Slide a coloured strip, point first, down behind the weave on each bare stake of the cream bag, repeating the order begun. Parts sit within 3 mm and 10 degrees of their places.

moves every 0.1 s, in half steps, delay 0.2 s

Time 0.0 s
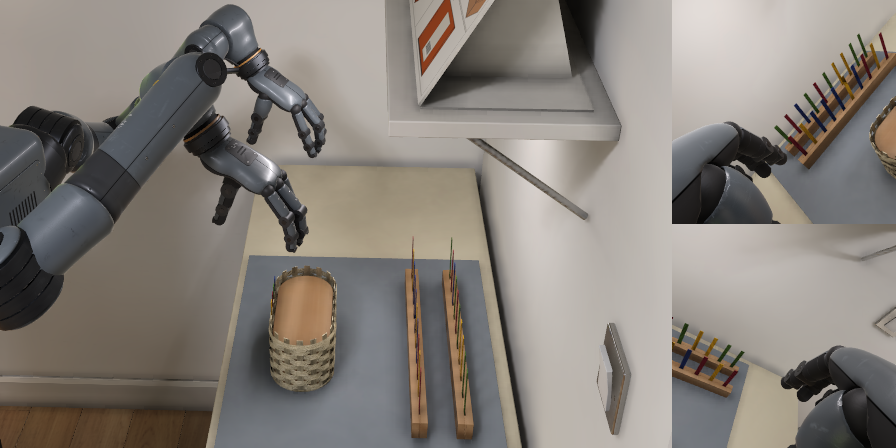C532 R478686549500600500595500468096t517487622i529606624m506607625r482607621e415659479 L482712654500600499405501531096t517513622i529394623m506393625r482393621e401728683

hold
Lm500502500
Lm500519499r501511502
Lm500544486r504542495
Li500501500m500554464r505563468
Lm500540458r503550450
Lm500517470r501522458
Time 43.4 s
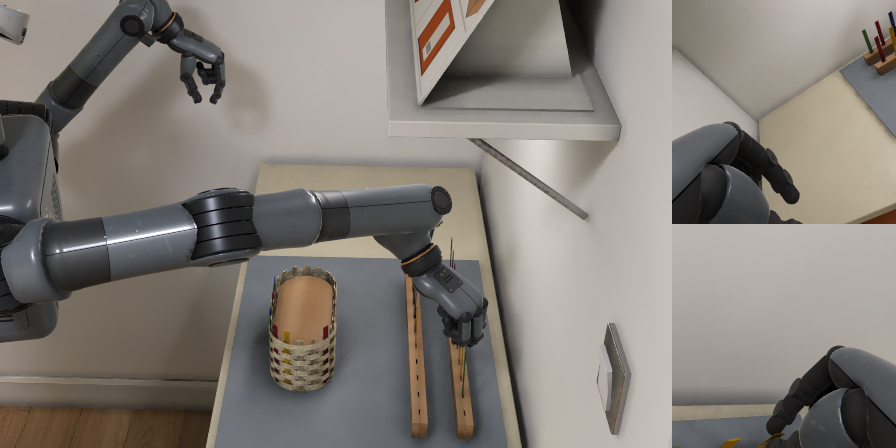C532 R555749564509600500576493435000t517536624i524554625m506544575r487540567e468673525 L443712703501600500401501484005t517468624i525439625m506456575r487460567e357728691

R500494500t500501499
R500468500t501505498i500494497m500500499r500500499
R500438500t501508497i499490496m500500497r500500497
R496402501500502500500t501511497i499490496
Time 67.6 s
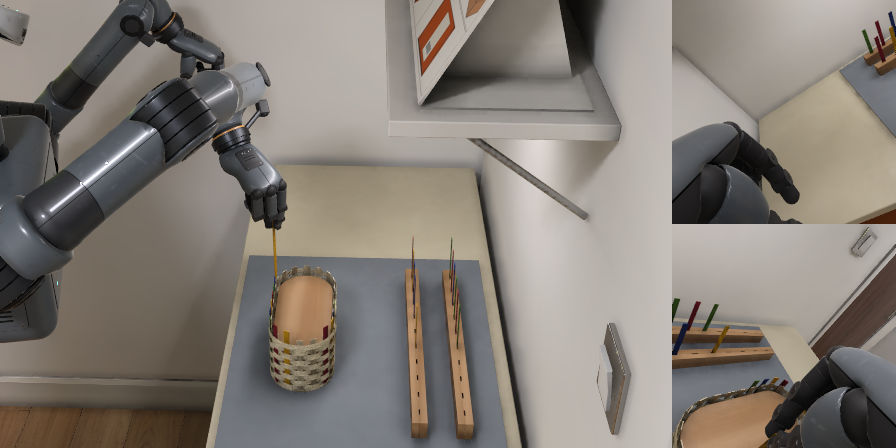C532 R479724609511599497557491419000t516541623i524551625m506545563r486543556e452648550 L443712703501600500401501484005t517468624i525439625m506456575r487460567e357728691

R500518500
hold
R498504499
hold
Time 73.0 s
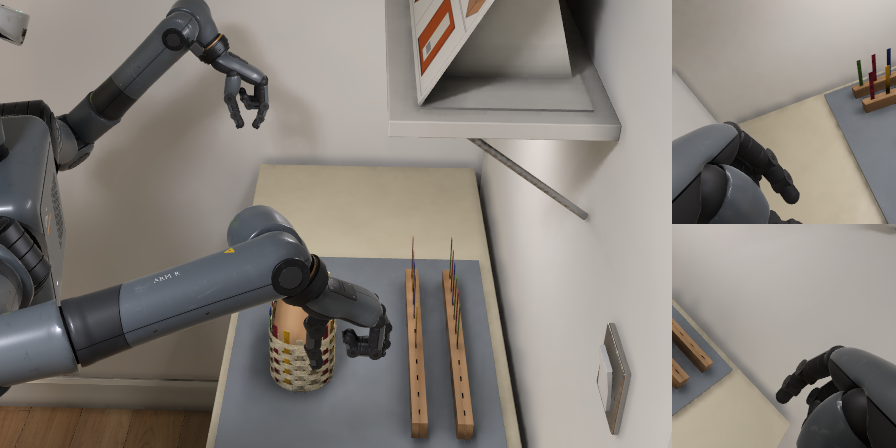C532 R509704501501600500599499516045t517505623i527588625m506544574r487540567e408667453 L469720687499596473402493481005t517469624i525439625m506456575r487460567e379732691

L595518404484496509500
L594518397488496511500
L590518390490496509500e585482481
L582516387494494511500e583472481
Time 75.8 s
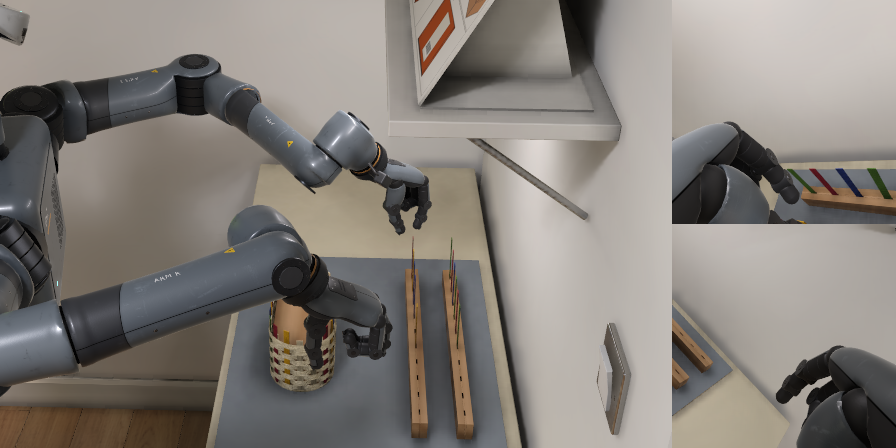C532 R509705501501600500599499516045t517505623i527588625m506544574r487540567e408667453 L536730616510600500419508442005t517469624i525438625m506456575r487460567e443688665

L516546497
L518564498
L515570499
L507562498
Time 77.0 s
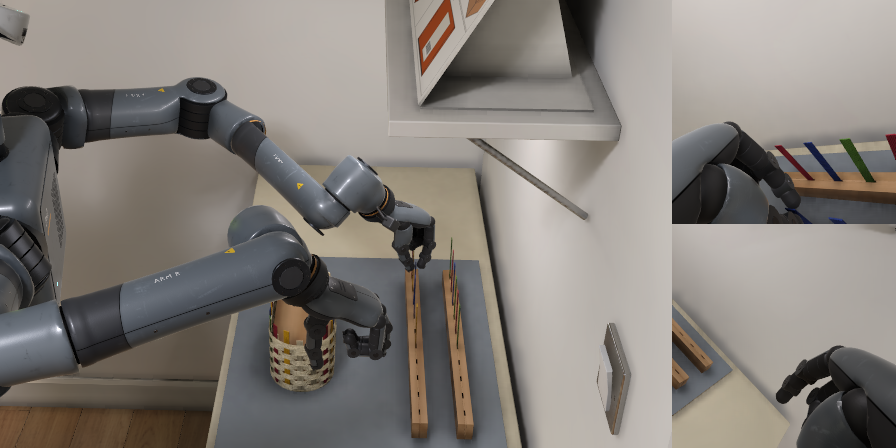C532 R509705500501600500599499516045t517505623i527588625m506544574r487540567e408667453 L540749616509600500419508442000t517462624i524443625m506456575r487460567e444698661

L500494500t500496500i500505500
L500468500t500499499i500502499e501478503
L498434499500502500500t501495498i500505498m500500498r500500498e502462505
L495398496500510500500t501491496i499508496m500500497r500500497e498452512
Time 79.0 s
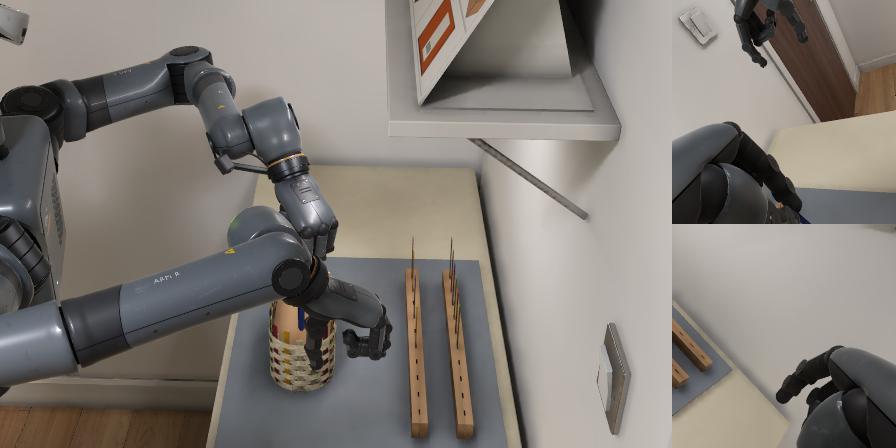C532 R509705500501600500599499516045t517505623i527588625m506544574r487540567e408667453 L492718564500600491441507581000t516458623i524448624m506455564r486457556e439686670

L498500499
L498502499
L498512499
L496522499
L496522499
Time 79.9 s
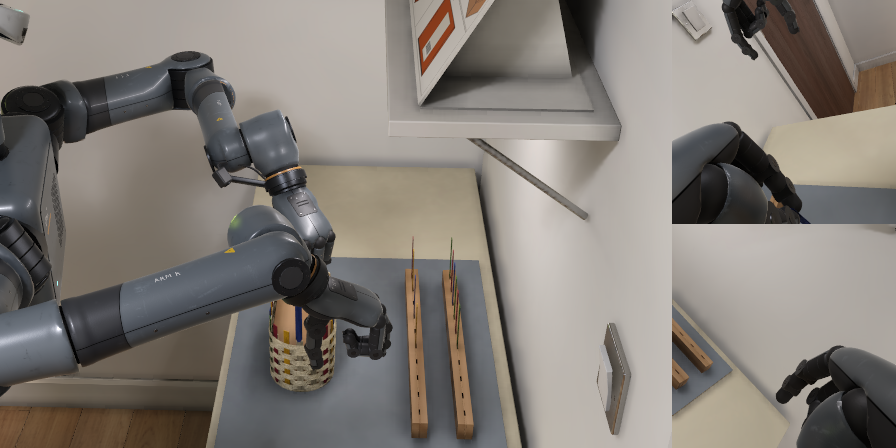C532 R509705500501600500599499516045t517505623i527588625m506544574r487540567e408667453 L491724565500600491441507581000t516458623i524448624m506455564r486457556e439689671

L499512508
L501516504
L500518500
L500514500
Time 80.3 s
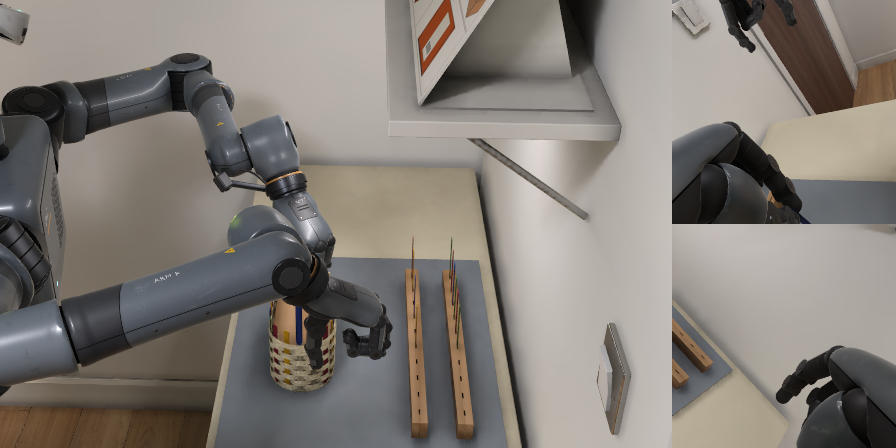C532 R509704501501600500599499516045t517505623i527588625m506544574r487540567e408667453 L491727566500600491442507581000t516458623i524448624m506455564r486457556e438691672

hold
Lt504492497
hold
L500502500
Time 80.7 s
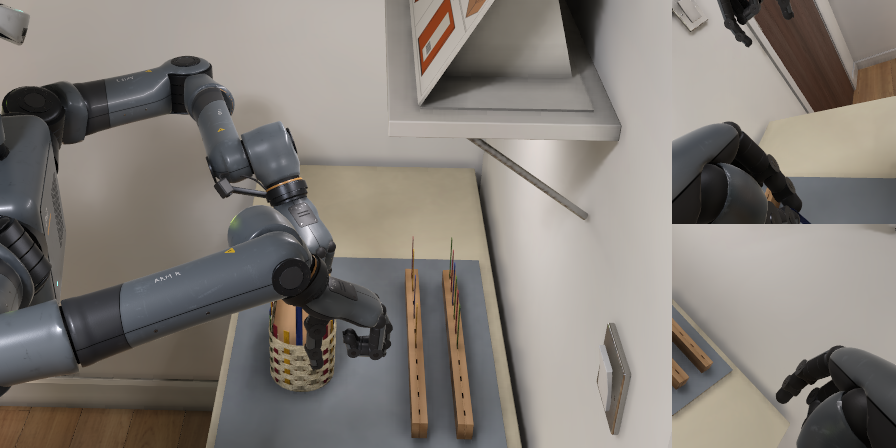C532 R509705501501600500599499516045t517505623i527588625m506544574r487540567e408667453 L491729566500600491442507581000t516458623i524448624m506455564r486457556e438692672

L500518500
L502538501e500508500
L501558503e497520501
L501570503t502494498i499507497
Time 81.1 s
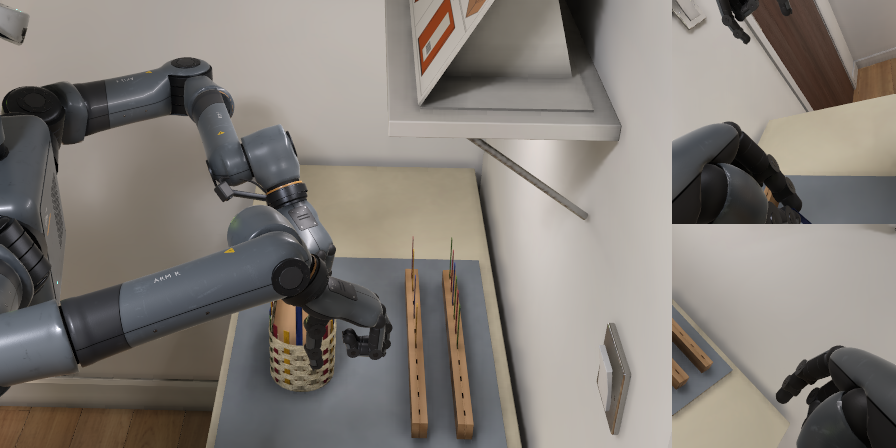C532 R509705500501600500599499516045t517505623i527588625m506544574r487540567e408667453 L491732566500600491442507581000t517458623i524448624m506455564r486457556e438693672

R500500500 L498568499t501498499i500502499
L498556499t500501500i500499500
L500538500t500501500i500499500
L500522500t500502500i500498500
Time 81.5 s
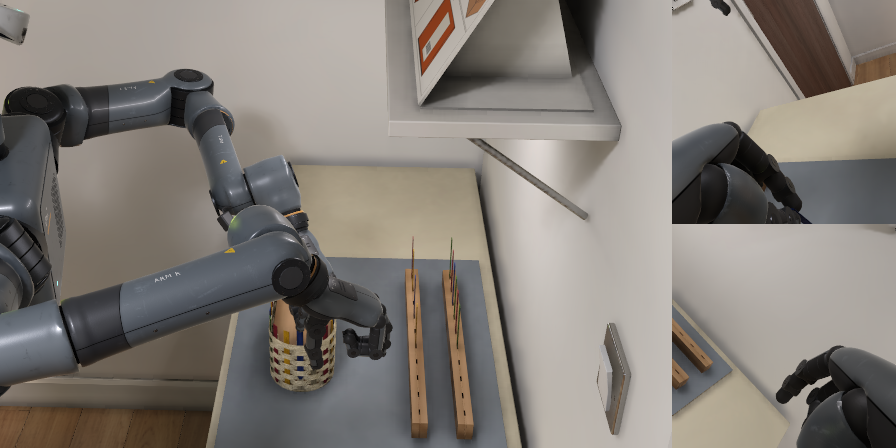C532 R509705500501600500599499516045t517505623i527588625m506544574r487540567e408667453 L491746566500600491442507581000t516459623i524446624m506455564r486457556e437700672

Lt500502500i500498500
L500502500t501507500i501494500m500500502r500501502
Lm500501505r500501505
L502494501t500506501m500502507r500502506
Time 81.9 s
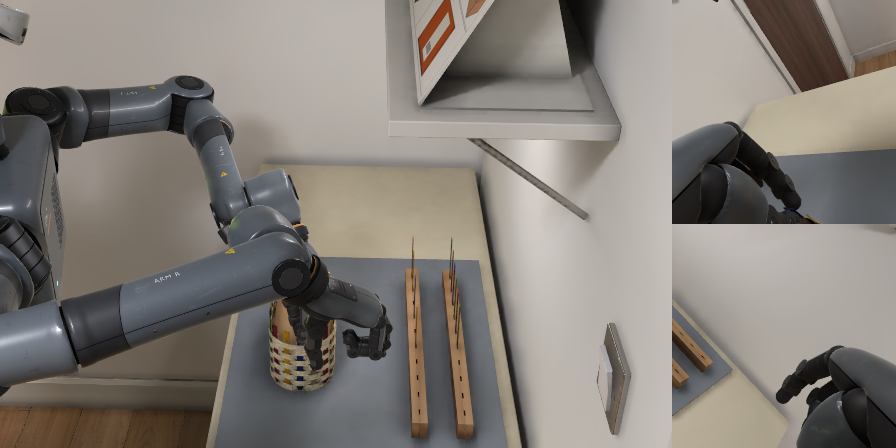C532 R509705500501600500599499516045t517505623i527588625m506544574r487540567e408667453 L491749566500600491442507581000t516462623i524443624m506455564r486458557e437701672

L502468505500498500500i500498501m500501507r500502506
L510442514500492500500m500500506r500501505
L539442546502474501500t500501500
L570458578502452501500r500500502
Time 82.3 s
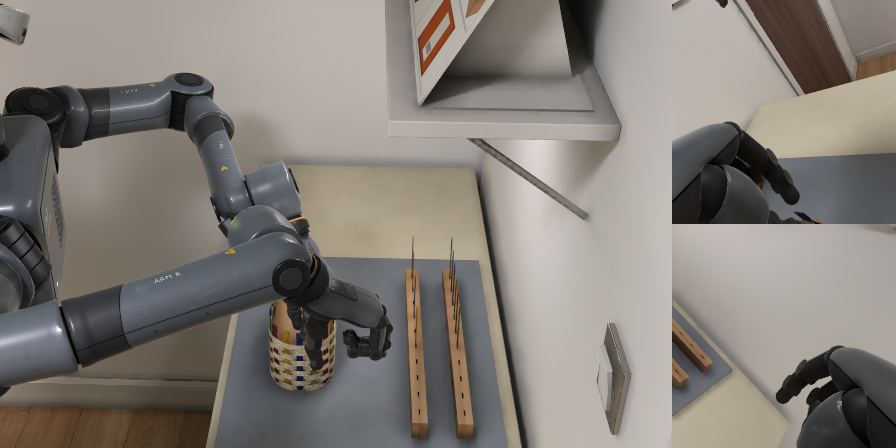C532 R509705500501600500599499516045t517505623i527588625m506544574r487540567e408667453 L493743568500600491440507579004t517468624i525439625m506457573r487460564e437698673

L588480599499436502500e484486522
L590496604499428502500r500500501
L592500605500424500500
L589502602502426501500
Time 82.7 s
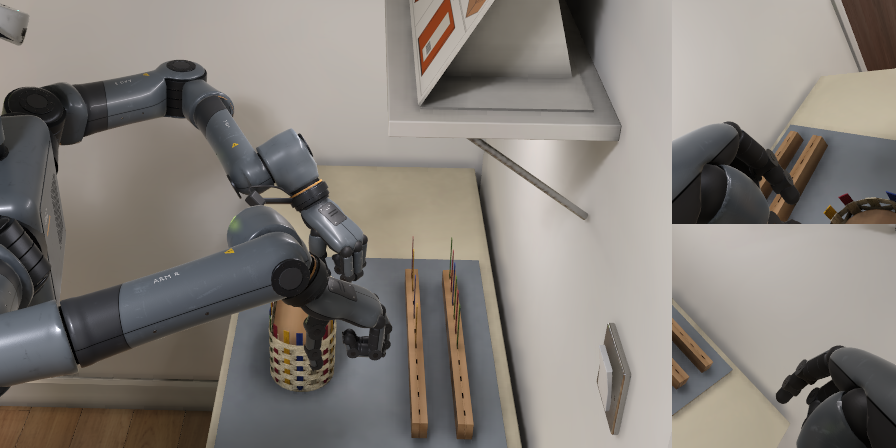C532 R509705501501600500599499516045t517505623i527588625m506544574r487540567e408667453 L510737587503600492412507546004t516469624i525439625m506456574r487460566e434695677

L589502602502426501500
L592502600502424501500
L592502600502424501500m500500501e530496462
L591504598503426499500e536494451
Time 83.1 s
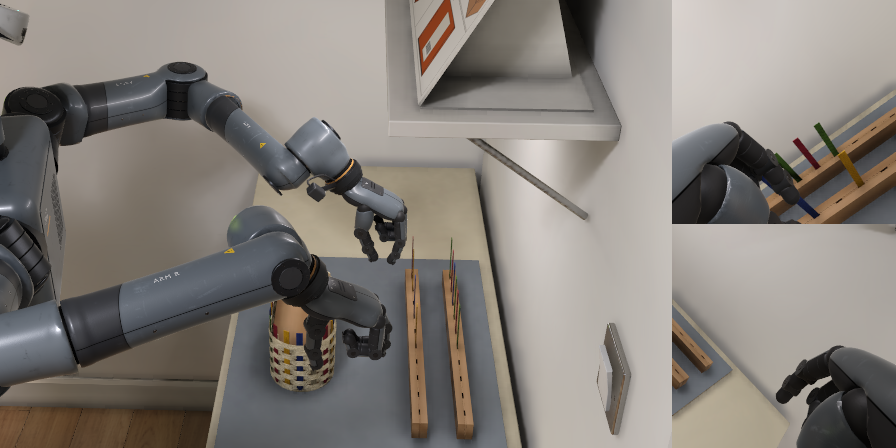C532 R509705500501600500599499516045t517505623i527588625m506544574r487540567e408667453 L530737609506600494400506492004t516469624i525439625m506456574r487460567e436697674

L587502595503434499500e536496445
L579504583500448500500e536500441
L560502564501468498500e524496456
L540502544503486499500
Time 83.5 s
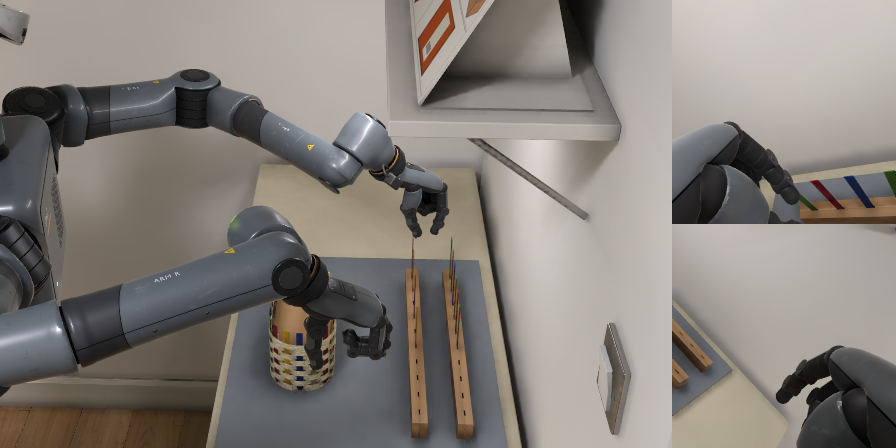C532 R509705500501600500599499516045t517505623i527588625m506544574r487540567e408667453 L549737629508600498415506448004t517469624i525439625m506456575r487460567e443696663

L520500522
hold
hold
hold
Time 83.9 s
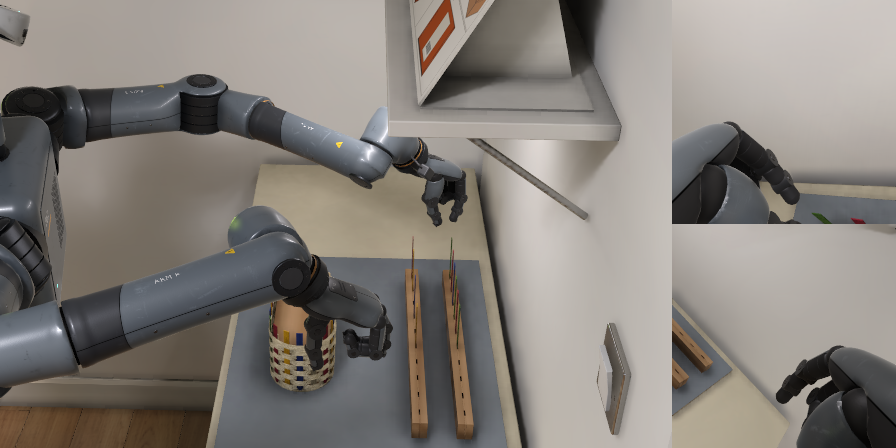C532 R509705500501600500599499516045t517505623i527588625m506544574r487540567e408667453 L554737635508600499418507442004t517469624i525439625m506456575r487460567e445695659

hold
hold
L513524500
L523546500
L522556499
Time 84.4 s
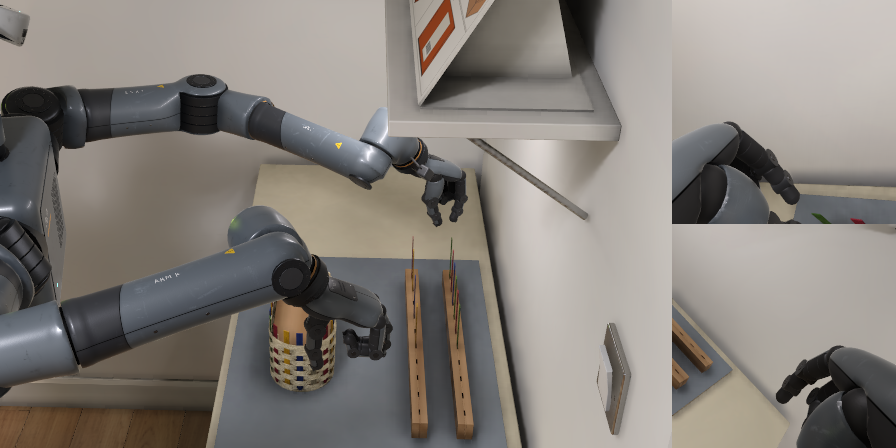C532 R509705500501600500599499516045t517505623i527588625m506544574r487540567e408667453 L554737635509600500418507443004t517469624i525439625m506456575r487460567e446696658

L513548500t501497500i500503500
L504530501t501497499i500504499m500500499
L497514501t501493498i500508497m500500497r500500498
L497504501t500496500i500505500m500499500r500499500
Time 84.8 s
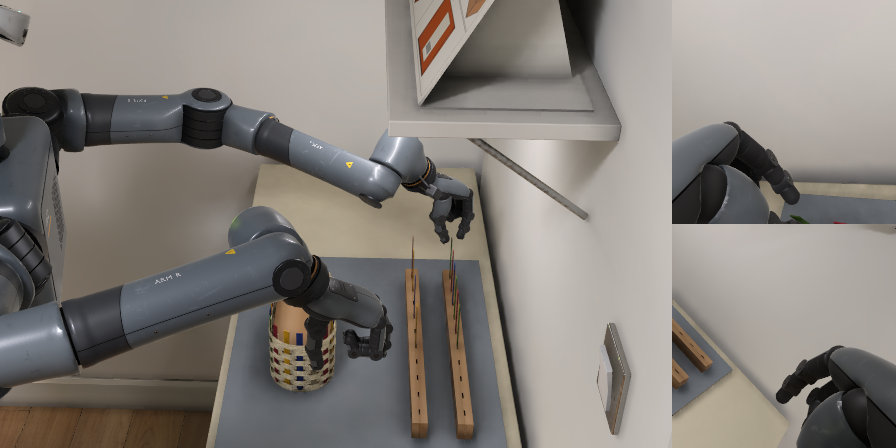C532 R509705500501600500599499516045t517505623i527588625m506544574r487540567e408667453 L558748635508600500418507443002t517467623i525440625m506456575r487460567e447700653

Lt500499501i500502501m500500501r500500501
Lt499500501i500501501r500500501
Lt500497500i500504500
Lt500496500
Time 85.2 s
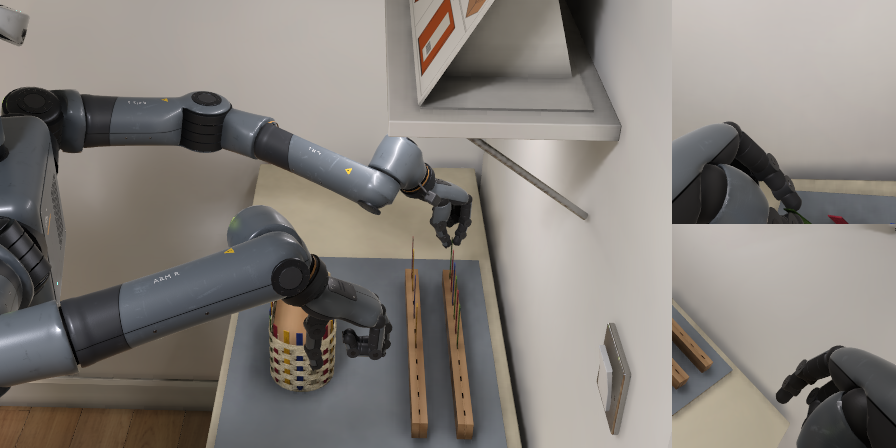C532 R509705500501600500599499516045t517505623i527588625m506544574r487540567e408667453 L558749635509600500418507443000t517463623i524445625m506456575r487460567e447701654

L500494500t500496500
L500470500t500499500i500503499
L500438500t500496498i499507497m500500499r500500499
L497404497498502499500t501492497i499510496m500500497r500500497e502452511
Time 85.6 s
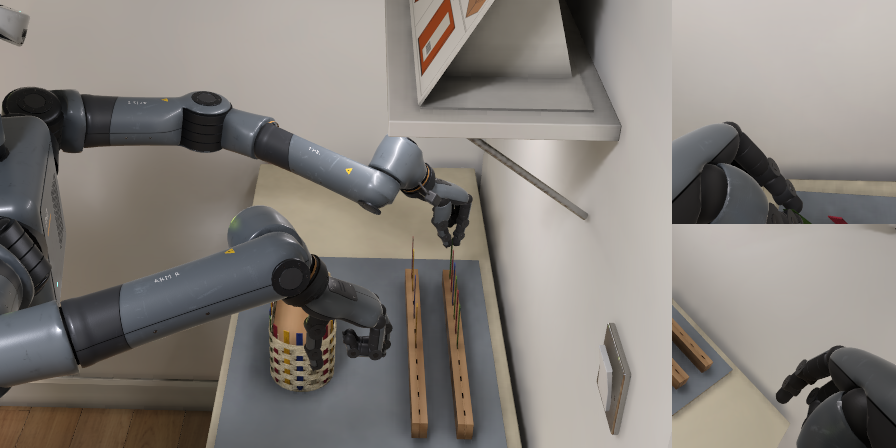C532 R509705500501600500599499516045t517505623i527588625m506544574r487540567e408667453 L558748635509600500418507443000t517461624i524448625m506456575r487460567e447700654

L489384488500508500500t501490496i499509496
L473382469500522500500t502490497m500500497r500500497
L454400450500534500500m500500497r500500497
L438430429500542500500m500500497r500500497
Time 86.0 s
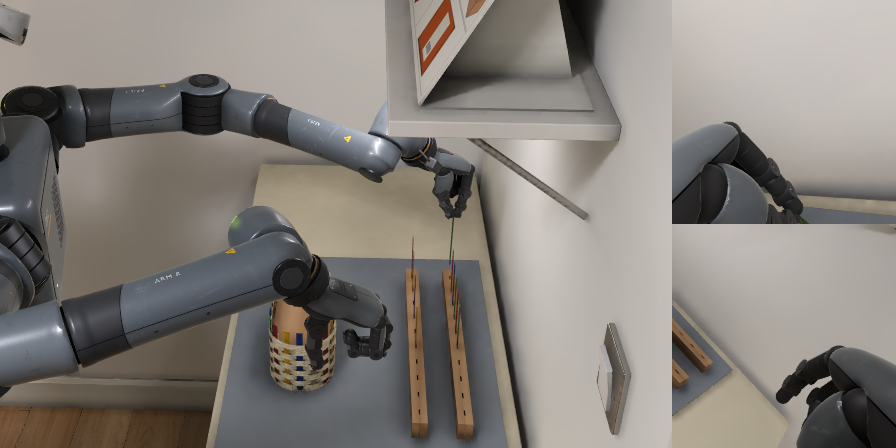C532 R509705500501600500599499516045t517505623i527588625m506544574r487540567e408667453 L557727633509600499416507446000t516460623i524450624m506456572r487460564e446690658

L424464414500546500500m500500497r500500497e472490549
L417488405500548500500e474496544
L416496402500548500500i499509496m500500497r500499497
L416500402499548502500
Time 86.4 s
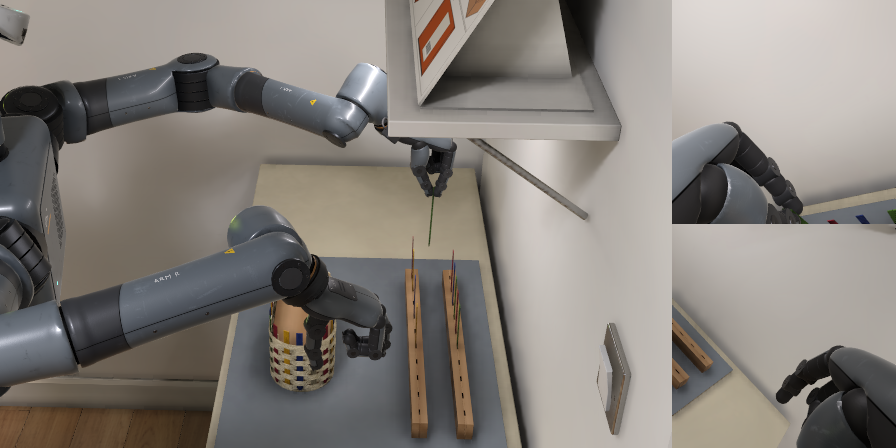C532 R509705500501600500599499516045t517505623i527588625m506544574r487540567e408667453 L542715617509600497404508475000t516460623i524450624m506456568r487460560e441687668

L414504402497548501500t503491497m500500497r500499498
L415502400497548501500
L416502400499548502500e502504501
L416500400499548502500m500499499r500499499e506502494
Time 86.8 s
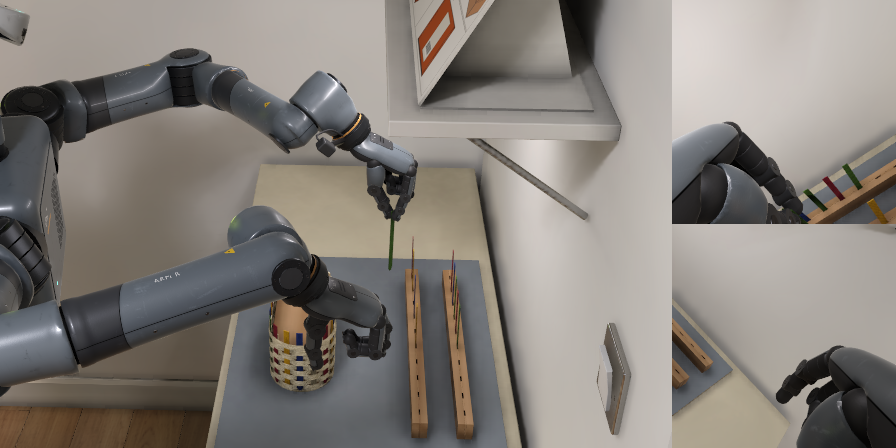C532 R509705500501600500599499516045t517505623i527588625m506544574r487540567e408667453 L524715596507600494401508510000t516460623i524450624m506456565r487459558e438688672

L416502400497546501500e510504489
L424510409497534501500e514504484
L434518423500524500500e516508478
L456528450500512500500
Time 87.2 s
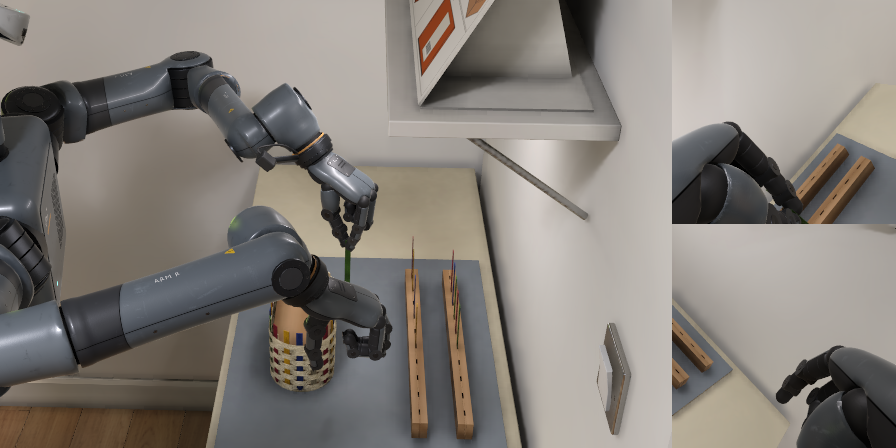C532 R509705500501600500599499516045t517505623i527588625m506544574r487540567e408667453 L506715575505600492410508542000t516460623i524450624m506455564r486458557e440689669

L479532476
L492524493
L498510499
hold
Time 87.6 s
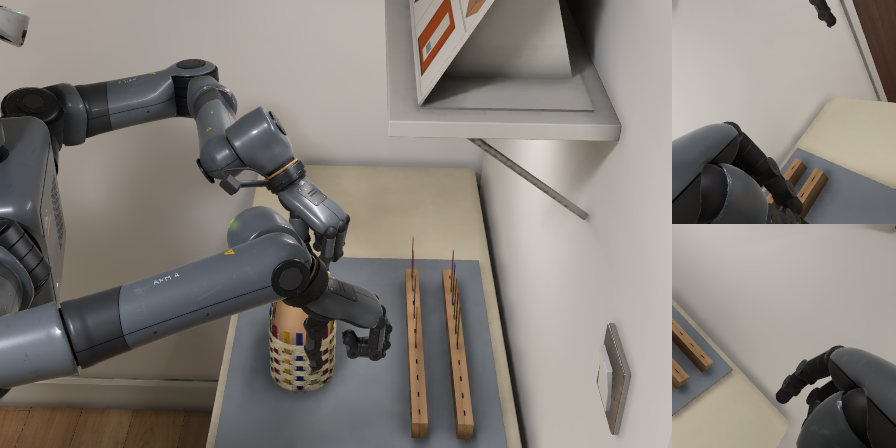C532 R509705500501600500599499516045t517505623i527588625m506544574r487540567e408667453 L498721566504600492413507549000t516460623i524450624m506455564r486458556e442692667

hold
L499504497502500501500
L499510497
L497514501502500501500
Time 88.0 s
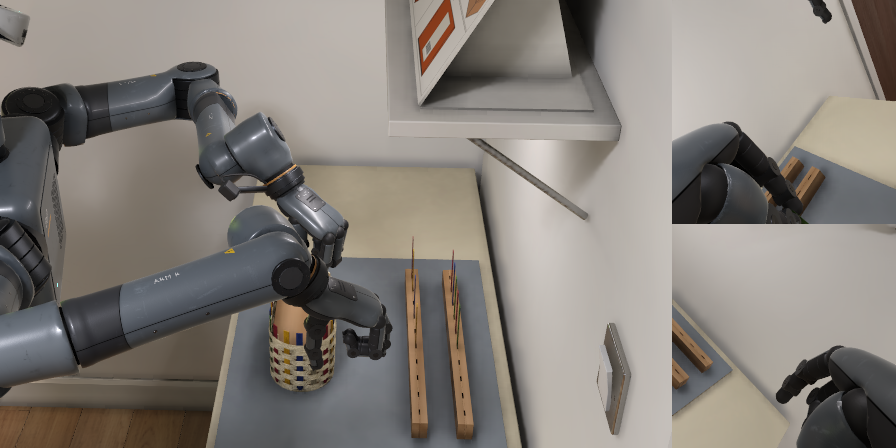C532 R509705500501600500599499516045t517505623i527588625m506544574r487540567e408667453 L497722566504600491413507549000t516460623i524450624m506455564r486458556e442692667

L496514505
L495514507
L497514508
L498516506
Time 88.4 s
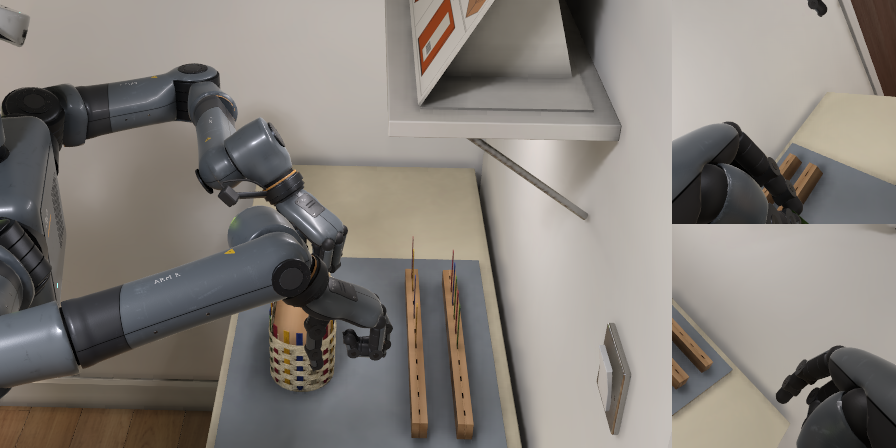C532 R509705500501600500599499516045t517505623i527588625m506544574r487540567e408667453 L497724566503600493413507549000t516460623i524450624m506455564r486458556e441693667

L499518502
L500512500
Lt504491497i499509497
hold
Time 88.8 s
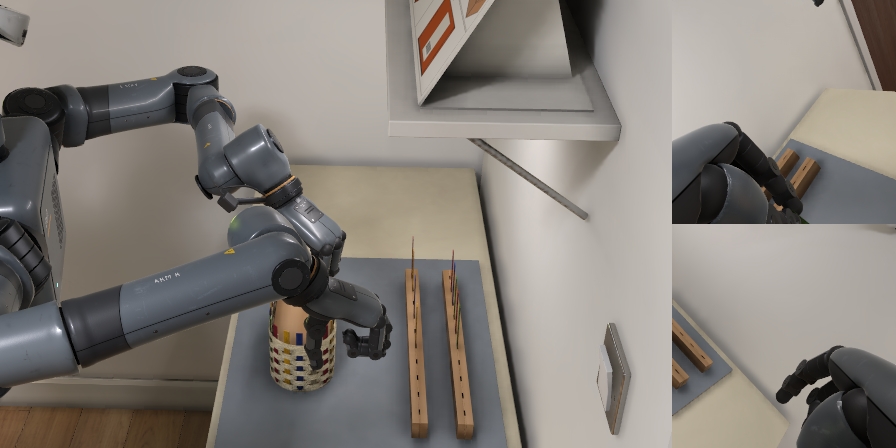C532 R509705500501600500599499516045t517505623i527588625m506544574r487540567e408667453 L497728567503600493413506549000t516460623i524450624m506455564r486458556e441695668

hold
L500520500
L499542502
L499562502
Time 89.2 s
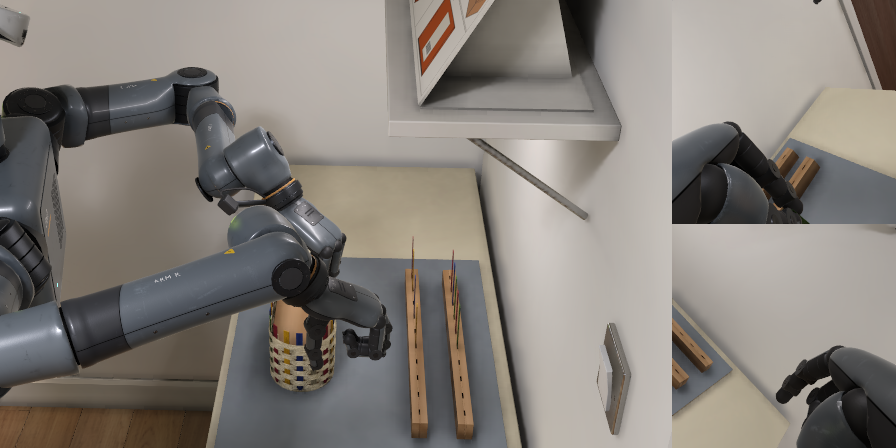C532 R509705500501600500599499516045t517505623i527588625m506544574r487540567e408667453 L497728567503600493413507549000t517460623i524450625m506455564r486458556e441696668

L500570500t502493498i499507497
L500570500t501498499i500502499e494530500
L500558500t500501500i500499500
L500538500t500501500i500499500
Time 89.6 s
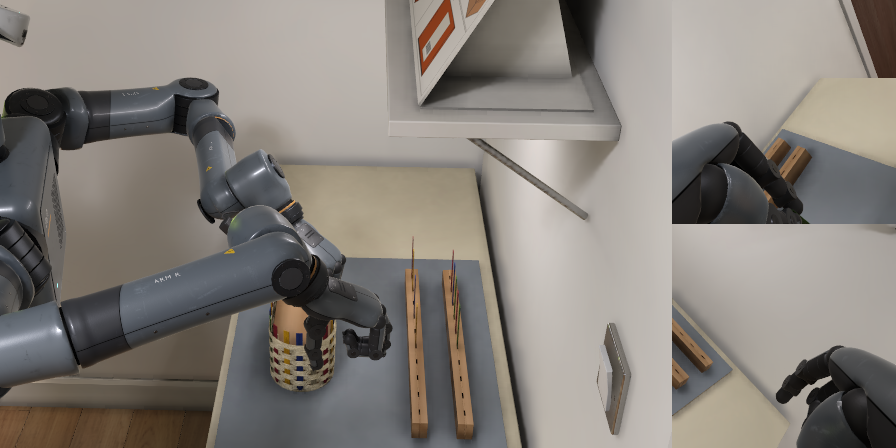C532 R509705500501600500599499516045t517505623i527588625m506544574r487540567e408667453 L496742567503600493413506549000t517460623i524450625m506455564r486458556e439703668

L500522500t500501500i500498500
L499510502t500502500i500498500
Lt501506500i501492500m500500502r500501502
Lt501508500i501491500m500501505r500501505
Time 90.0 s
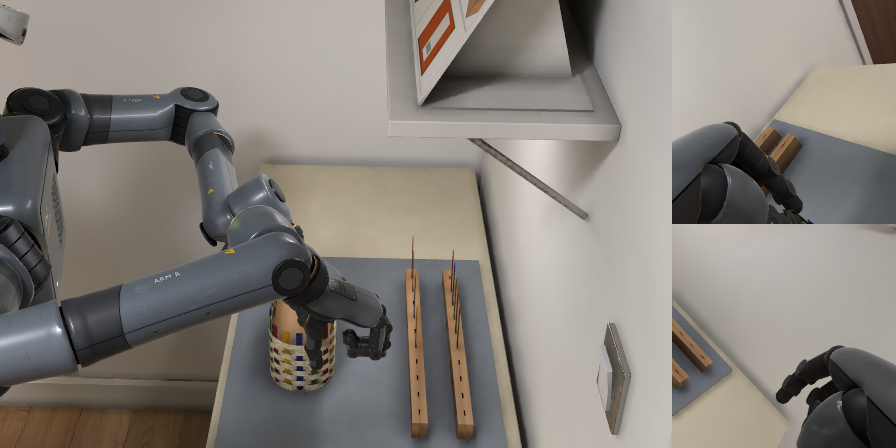C532 R509705500501600500599499516045t517505623i527588625m506544574r487540567e408667453 L497749567503600493413506549000t516462623i524447625m506455564r486458556e439706668

L500492500t500505500m500500506r500501505
L502466505500498500500i500497500m500500506r500501506
L509440516500494500500m500500505r500501505
L530440553500476500500m500501504r500501504
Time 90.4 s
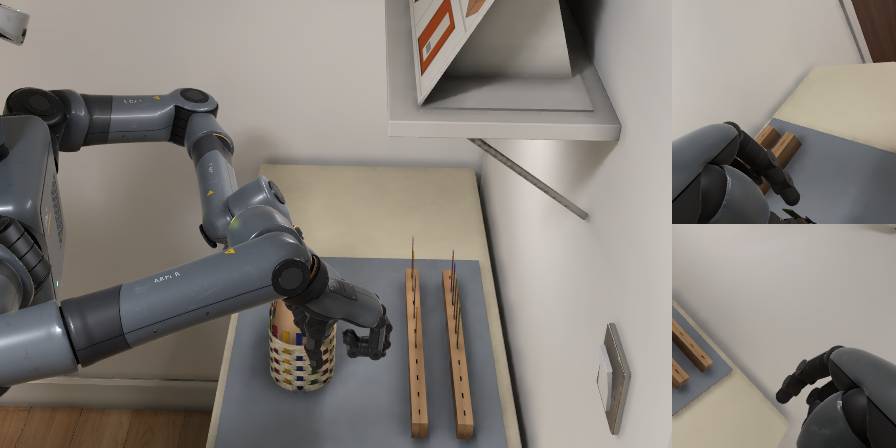C532 R509705500501600500599499516045t517505623i527588625m506544574r487540567e408667453 L496748567503600493413506549005t517469623i525439625m506456569r487459561e439705668

L551458595500456500500e482472532
L565482616499444502500m500500502
L569494622500438500500
L567502621502436501500
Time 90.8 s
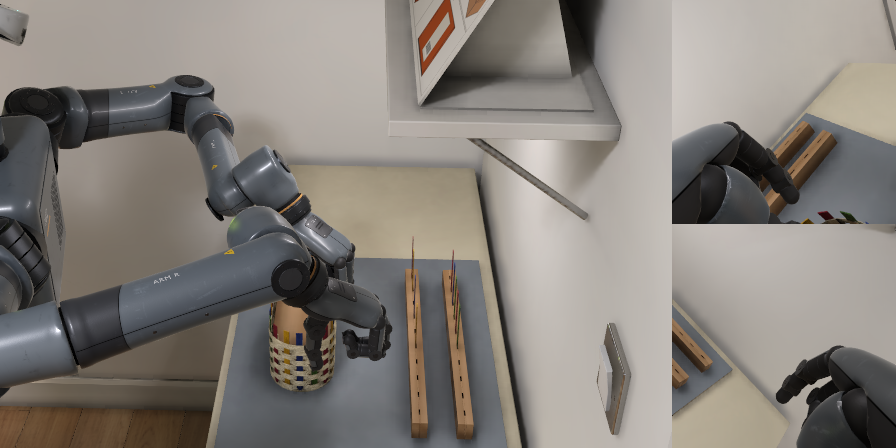C532 R509705500501600500599499516045t517505623i527588625m506544574r487540567e408667453 L505737581505600493404507528005t517469623i525439625m506457574r487460566e436699674

L568500620502436501500
L568500620500436500500e499492504
L568502620500438500500e506492496
L566502614503442499500e510494489
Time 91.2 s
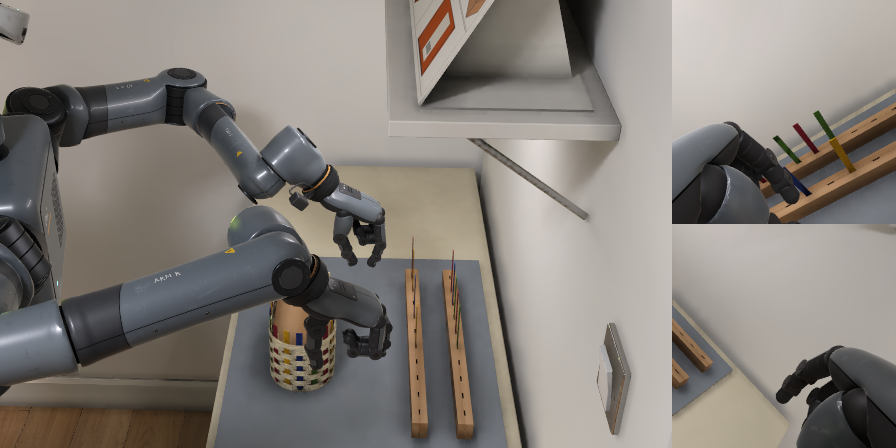C532 R509705500501600500599499516045t517505623i527588625m506544574r487540567e408667453 L520737607507600495402506481005t517469623i525439625m506456575r487460566e434699677

L559502604503452499500
L545502577501472498500
L531500551500488500500
L515500524
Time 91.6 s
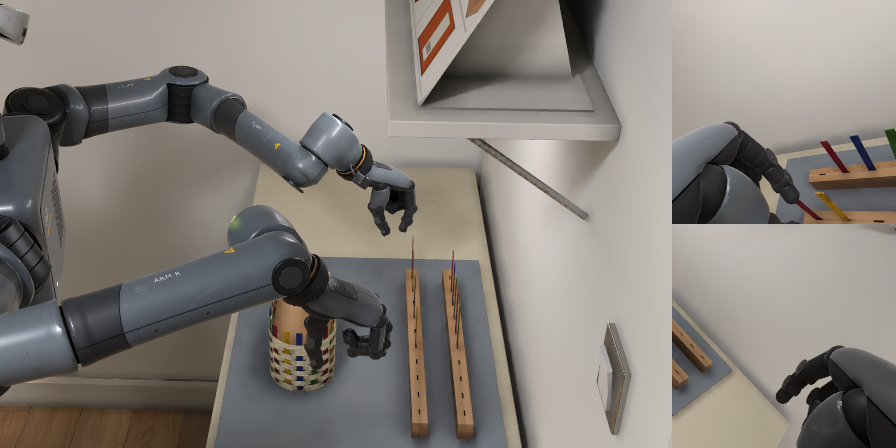C532 R509705500501600500599499516045t517505623i527588625m506544574r487540567e408667453 L534737631508600499417506445005t517469623i525439625m506456575r487460566e435698675

hold
L500498500501500498500
hold
L503504499
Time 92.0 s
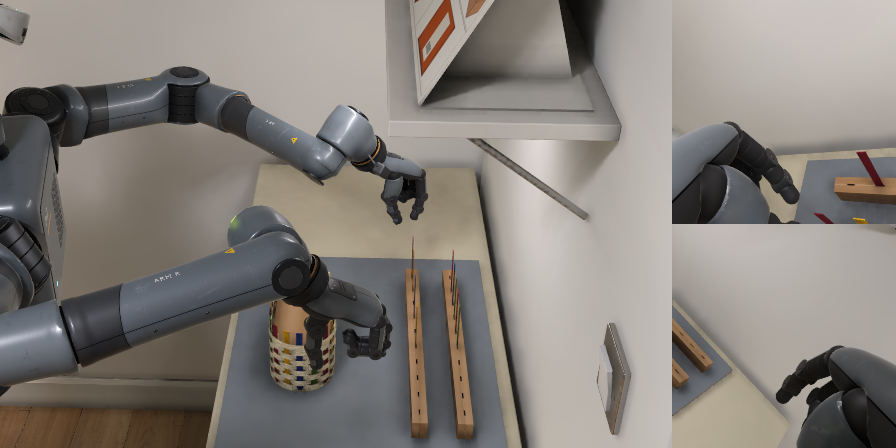C532 R509705500501600500599499516045t517505623i527588625m506544574r487540567e408667453 L537737636508600499418506443005t517469623i525439625m506456575r487460566e436698675

L512524496
L523544495
L520552498
L511548500t500498500i500502500
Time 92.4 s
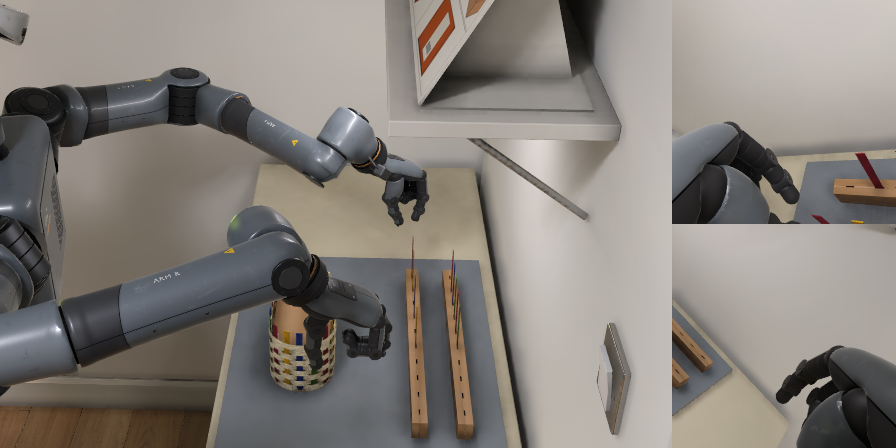C532 R509705500501600500599499516045t517505623i527588625m506544574r487540567e408667453 L538740635509600499418507443005t517469623i525439625m506456575r487460566e437700672

L503530499
L498514499t501494499i500506498m500500498r500499499
Lt500497500i499504500m500500499r500500501
Lt500497501m500500501r500500501
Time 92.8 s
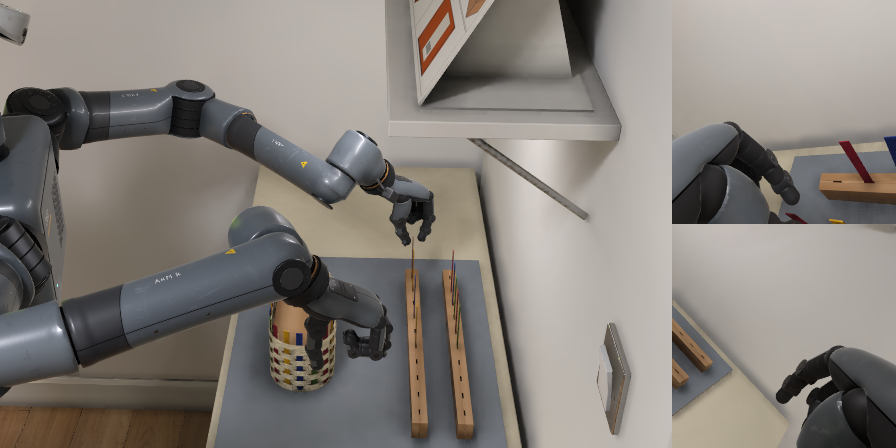C532 R509705500501600500599499516045t517505623i527588625m506544574r487540567e408667453 L541749635509600499418507443003t517467623i525440625m506456575r487460566e437703671

Lt500498501i500502501m500500501
Lt500496500i500504500
Lt500494500i500505500
L500494500t500495500i500504500
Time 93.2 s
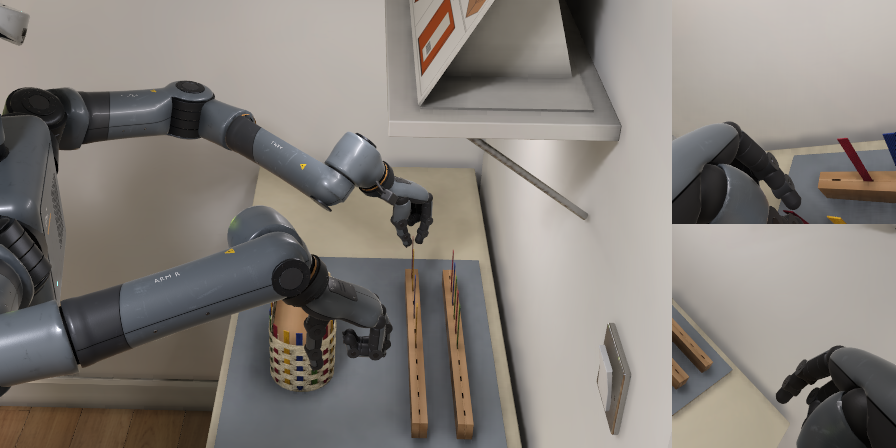C532 R509705500501600500599499516045t517505623i527588625m506544574r487540567e408667453 L540749635509600499418507443000t517464624i524445625m506456575r487460567e437703671

L500468500t500496499i499504499r500500499e503478503
L500434500t501493497i499508496m500500497r500500497
L496398494t501490496i499511495
L487378483m500500497r500500497
